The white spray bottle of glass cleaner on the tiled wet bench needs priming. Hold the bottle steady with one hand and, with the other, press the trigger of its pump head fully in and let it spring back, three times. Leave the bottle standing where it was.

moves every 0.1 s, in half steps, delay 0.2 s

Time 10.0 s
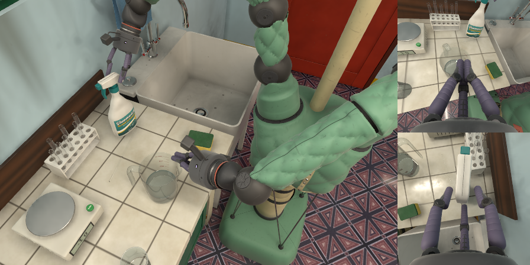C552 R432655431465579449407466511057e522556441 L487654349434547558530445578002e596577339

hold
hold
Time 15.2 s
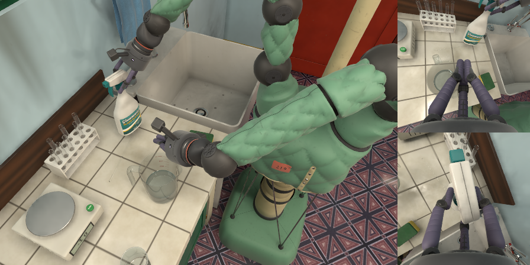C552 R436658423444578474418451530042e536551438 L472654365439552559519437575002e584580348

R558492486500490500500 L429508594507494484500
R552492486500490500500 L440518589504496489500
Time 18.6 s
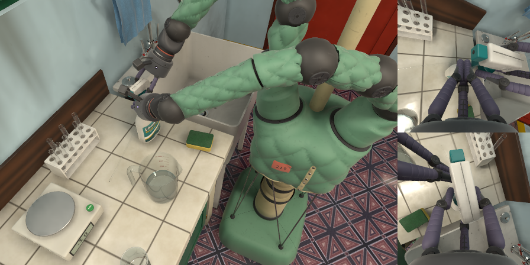C552 R453663419448580469414453521042e545550436 L449666408444557559505431572002e563594373

L487494474
L484494469
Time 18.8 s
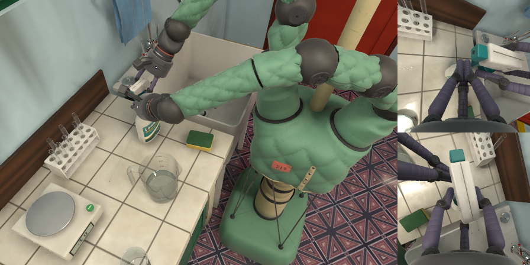C552 R453663419448580468414453521042e545550436 L449666407444557560505431572002e563594373

L489494478
L498496490
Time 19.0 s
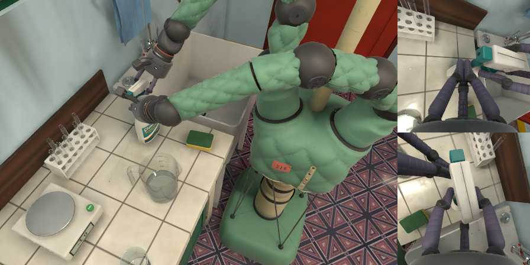C552 R453663418448580469415453522042e545551437 L447666405444558560506431572002e562596372

L508496509
L518498527
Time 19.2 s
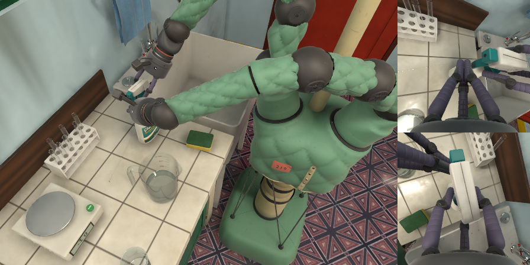C552 R453663418448580469414453521042e545551437 L446666403445557560506430572002e561597370

L524496538
R504496499 L524494540
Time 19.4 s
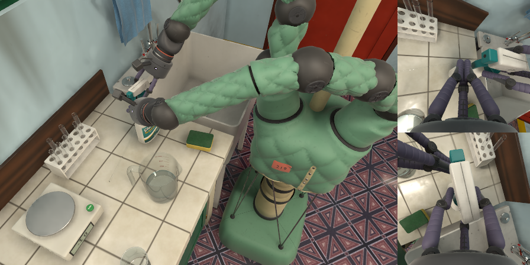C552 R453663418448580469415453521042e545551437 L447666404445557560506430572002e561597370

L520494531
L514492520
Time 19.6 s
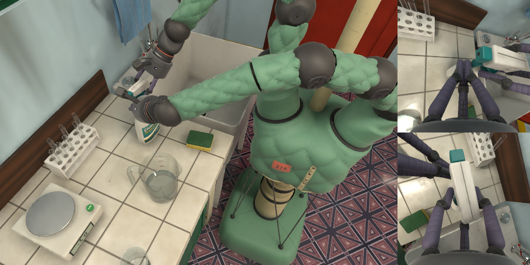C552 R453663418448580469415453522042e545551437 L448666406444558560505431572002e562596372

L503492504
L494492489
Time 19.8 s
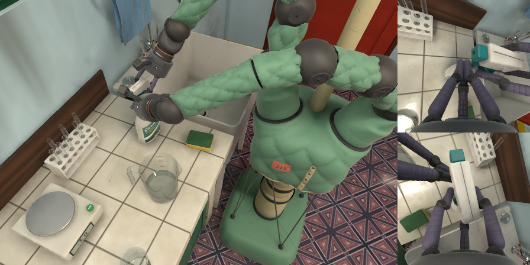C552 R453663419449580468414453521042e545551436 L449666407444558559505431572002e563594372

L487492476
L484494471
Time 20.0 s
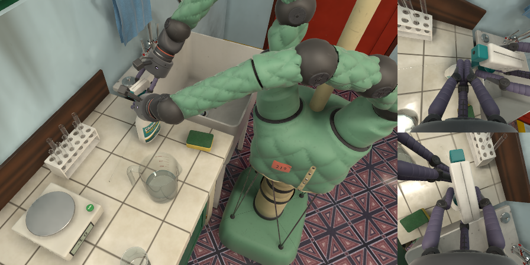C552 R453663419448580468414453522042e545550436 L449666407444558560505431572002e563594372

L489494478
L496496491
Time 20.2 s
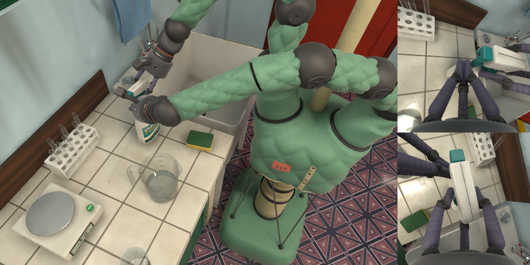C552 R453663418448580469414453522042e545551437 L447666405444558560506431572002e562596372

L508496509
L517496525
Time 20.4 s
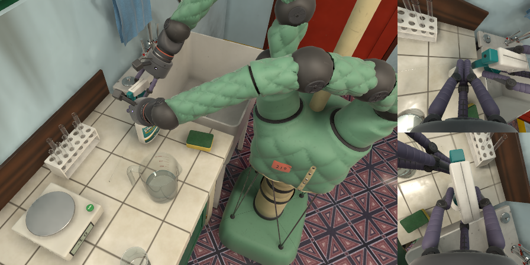C552 R453663418448580469414453521042e545550437 L446666403445557560506430572002e561597370

L524496538
L524494540
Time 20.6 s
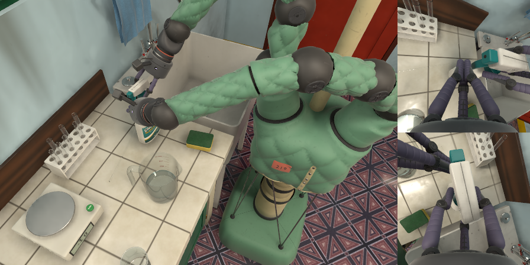C552 R453663418448580469414453521042e545550437 L447666404445557560506430572002e561598370

L520494531
L514492520
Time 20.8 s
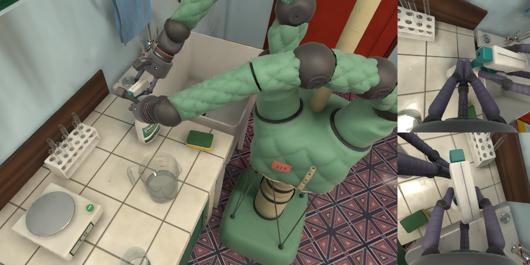C552 R453663418448580469414453522042e545551437 L448666406444558560506431572002e562596372

L503492504
L494492489
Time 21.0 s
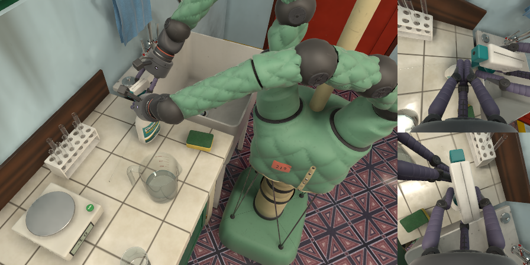C552 R453663419449580468414453521042e545551436 L449666407444558559505431572002e563594372

L484492471
L481490457
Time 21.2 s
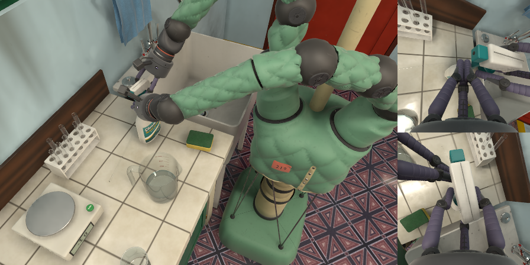C552 R453663419449580468414453521042e545550436 L449666407444558560505431572002e563594372

L492474428
L509456400
